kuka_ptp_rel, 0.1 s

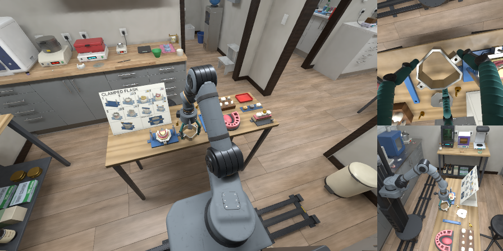R joints 14 -17 45 105 -10 34 -37, 590 -23 62, 1 -1 -100, -53 85 -1, 112. Torso joints 868. Base. Camera 16 146 820, 63 -18 -75, -28 -96 0

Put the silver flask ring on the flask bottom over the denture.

PTP_REL {A1 -1.75, A2 0.39, A3 -2.79, A4 4.23, A5 0.60, A6 -1.34, A7 9.85}
GRIP(103.6)
